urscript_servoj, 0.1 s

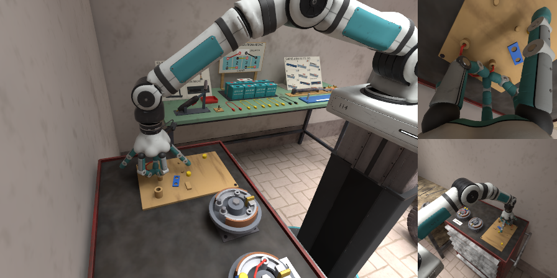R joints 17 65 61 0 53 -89, 717 -205 30, 0 0 -100, 31 95 0, 1, tips 0 -8 132, 101 -33 139, 6 7 133, -6 7 133, -101 -33 139. Torso joints 881. Base. Camera 811 324 476, -39 -76 -52, -90 43 5
servoj([0.3044, 1.1373, 1.0715, 0.0024, 0.9274, -1.5593])
rq_move(253)
set_thumb([0.000, -0.008, 0.132])
set_index([0.101, -0.033, 0.139])
set_middle([0.006, 0.007, 0.133])
set_ring([-0.006, 0.007, 0.133])
set_little([-0.101, -0.033, 0.139])
set_torso([0.881])
set_base([0.000, 0.000, 0.0000])

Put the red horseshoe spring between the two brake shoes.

servoj([0.2912, 1.0547, 1.1511, 0.0030, 0.9313, -1.5477])
rq_move(255)
set_thumb([0.000, -0.002, 0.127])
set_index([0.100, -0.033, 0.140])
set_middle([0.002, 0.003, 0.128])
set_ring([-0.002, 0.002, 0.128])
set_little([-0.100, -0.032, 0.140])
set_base([0.000, 0.000, -0.0001])
